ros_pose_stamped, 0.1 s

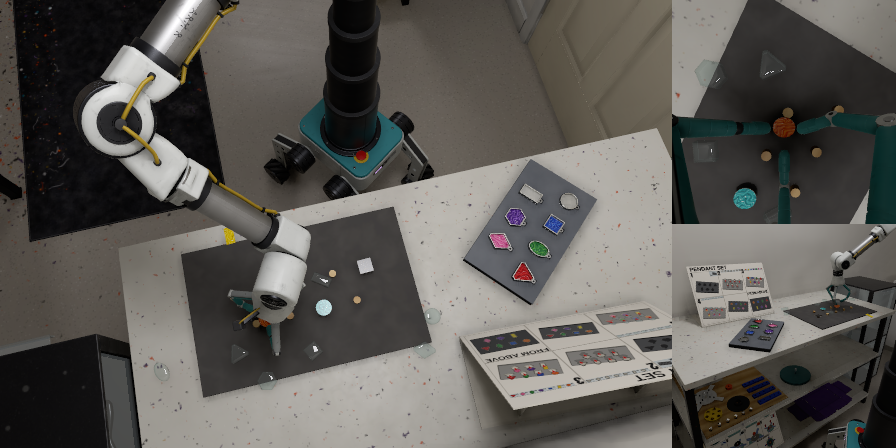R 307 -633 17, -9 -18 -98, -79 61 -4, 39, tips 0 -26 168, 22 13 167, -23 13 168. Base. Camera 544 -661 1242, -21 22 -95, 74 67 -1
pose: {position: {x: 0.3066, y: -0.6327, z: 0.0167}, orientation: {x: 0.439, y: -0.892, z: 0.062, w: 0.083}}
gripper: {position: 0.0394}
thumb: {thumb_x: 0.0000, thumb_y: -0.0262, thumb_z: 0.1677}
index: {index_x: 0.0224, index_y: 0.0128, index_z: 0.1672}
middle: {middle_x: -0.0226, middle_y: 0.0134, middle_z: 0.1677}
base: {forward: 0.0000, left: 0.0000, turn_left: 0.000}

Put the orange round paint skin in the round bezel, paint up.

pose: {position: {x: 0.3047, y: -0.6350, z: 0.0033}, orientation: {x: 0.443, y: -0.888, z: 0.066, w: 0.100}}
gripper: {position: 0.0392}
thumb: {thumb_x: 0.0000, thumb_y: -0.0266, thumb_z: 0.1670}
index: {index_x: 0.0222, index_y: 0.0127, index_z: 0.1674}
middle: {middle_x: -0.0228, middle_y: 0.0136, middle_z: 0.1678}
base: {forward: 0.0000, left: 0.0002, turn_left: 0.000}
